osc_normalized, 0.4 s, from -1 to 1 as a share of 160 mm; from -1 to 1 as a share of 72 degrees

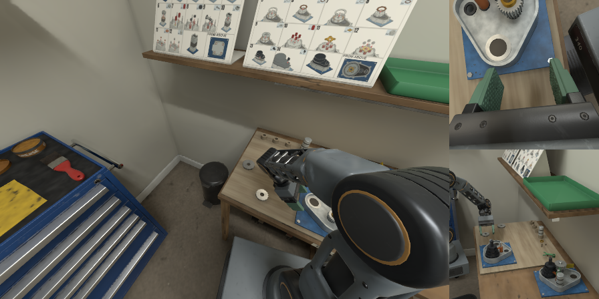R 329 -1 896, -14 -69 -71, -98 21 -1, 65. Base. Camera 17 188 1408, 67 19 -72, 28 -96 0

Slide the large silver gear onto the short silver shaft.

[0.071, 0.528, -0.109, 0.000, 0.001, -0.015, -0.38, 0.000, 0.000, 0.000]
